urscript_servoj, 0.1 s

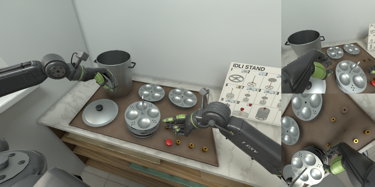R joints 58 29 -67 110 -114 74 -36, 430 46 971, -9 89 -44, 35 -39 -85, 24, tips 15 27 125, 24 66 126, 6 67 126, -10 40 66, -21 39 59. L joints 57 97 -55 124 93 -41 53, 425 311 1098, 11 -58 -81, -98 -19 0, 12, tips 15 -33 124, 24 -60 125, 6 -61 125, -10 -40 66, -22 -39 59. Torso joints 465. Base. Camera 99 35 1440, 67 29 -68, 40 -92 0
servoj([1.0106, 0.5078, -1.1607, 1.9137, -1.9839, 1.2995, -0.6259]) # right
rq_move(190) # right
set_thumb([0.015, 0.027, 0.125]) # right
set_index([0.024, 0.066, 0.126]) # right
set_middle([0.006, 0.067, 0.126]) # right
set_ring([-0.010, 0.040, 0.066]) # right
set_little([-0.021, 0.039, 0.059]) # right
servoj([1.0003, 1.6870, -0.9525, 2.1628, 1.6211, -0.7075, 0.9206]) # left
rq_move(223) # left
set_thumb([0.015, -0.033, 0.124]) # left
set_index([0.024, -0.060, 0.125]) # left
set_middle([0.006, -0.061, 0.125]) # left
set_ring([-0.010, -0.040, 0.066]) # left
set_little([-0.022, -0.039, 0.059]) # left
set_torso([0.465])
set_base([0.000, 0.000, 0.0000])

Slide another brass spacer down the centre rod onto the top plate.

servoj([1.0543, 0.5173, -1.2298, 1.9125, -2.0738, 1.2423, -0.9135]) # right
servoj([1.0003, 1.6877, -0.9523, 2.1640, 1.6208, -0.7074, 0.9212]) # left
set_middle([0.007, -0.061, 0.125]) # left
set_ring([-0.010, -0.040, 0.065]) # left
set_little([-0.021, -0.039, 0.059]) # left
set_base([0.000, 0.000, -0.0006])
